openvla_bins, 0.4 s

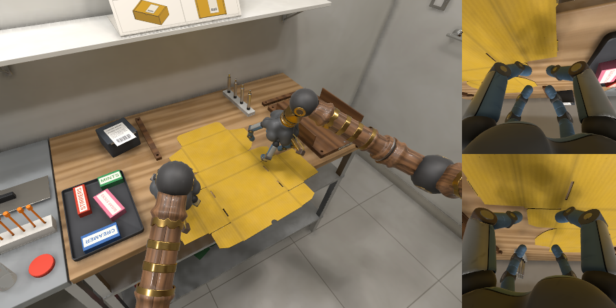R 138 -43 1027, -26 38 89, -94 -32 -14, 96, tips 0 -58 179, 57 0 179, 0 57 179, -57 0 179. L -173 119 835, -19 23 95, -48 83 -29, 48, tips 0 34 179, 34 0 179, 0 -34 179, -33 0 179. Base. Camera 1607, 3 -70 -72

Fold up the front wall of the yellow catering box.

108 128 122 129 115 117 130 128 128 128 128 128 128 128 128 128 128 128 128 140 145 104 152 160 171 63 128 128 128 128 128 128 128 128 128 128 128 128 128 128 128
